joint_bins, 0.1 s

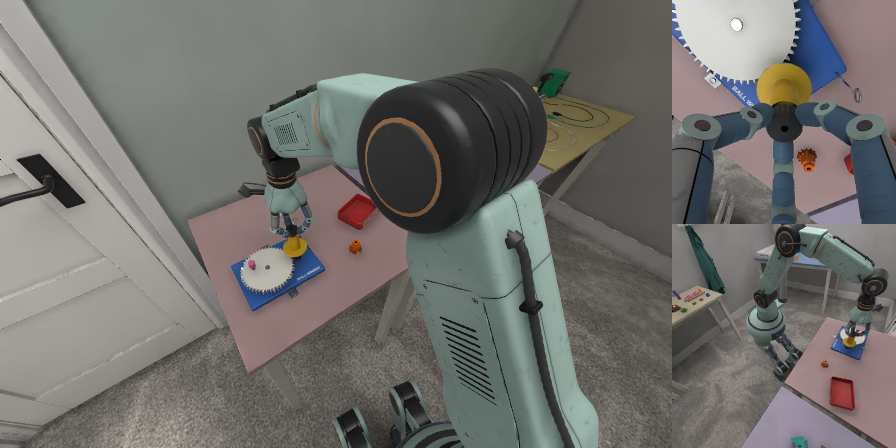R joints -13 20 86 -3 63 70, 505 115 136, 1 0 -100, 56 -83 0, 22, tips 0 -18 147, 16 10 146, -18 9 146. Torso joints 145. Base. Head -23 47. Camera 58 180 616, 63 -26 -73, -39 -92 0

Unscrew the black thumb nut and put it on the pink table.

128 128 128 129 128 88 13 128 128 128 128 128 128 128 128 128 128 128 128 128 128 128
